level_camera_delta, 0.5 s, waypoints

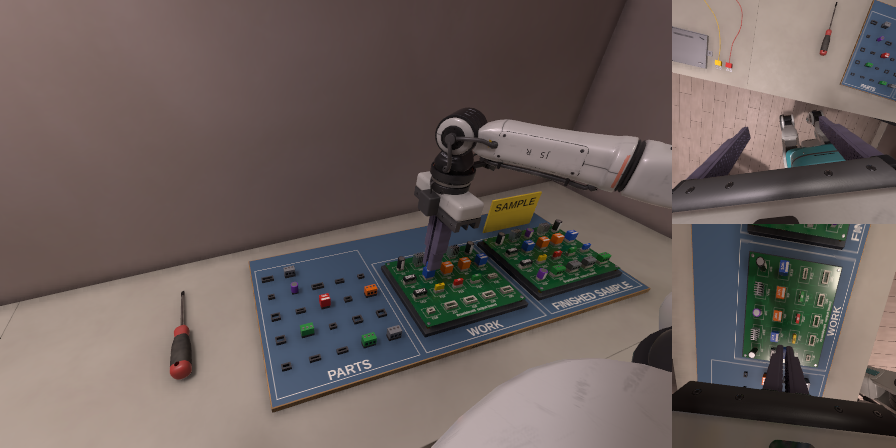R 189 422 486, 0 100 0, 31 0 -95, 5. L -285 131 31, 0 100 0, 74 0 67, 128. Base. Head -42 34. Camera 525, 0 57 82, 100 0 0

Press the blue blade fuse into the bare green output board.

R612508521500500500495 L500500500500500500500 B500500500 E500500
